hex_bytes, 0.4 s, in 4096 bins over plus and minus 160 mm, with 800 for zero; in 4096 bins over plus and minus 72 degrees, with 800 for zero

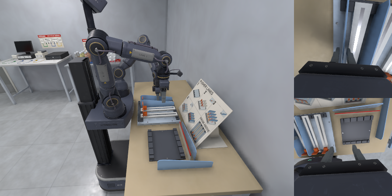R 77 408 702, 0 100 0, 4 0 -100, 60. L 71 625 1062, 0 100 0, 3 0 -100, 22. Base. Camera 1500, -2 50 86, 100 4 0

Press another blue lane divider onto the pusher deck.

87EA40800800800800CEB8027FE55A800800800CD5800800800
